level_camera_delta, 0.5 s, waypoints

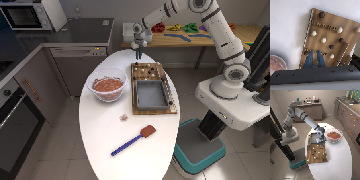R 31 530 916, -1 100 1, 92 1 39, 12. Base. Camera 688, 0 69 73, 100 -1 0

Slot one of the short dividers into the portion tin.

R449581537499540499500 B500500500
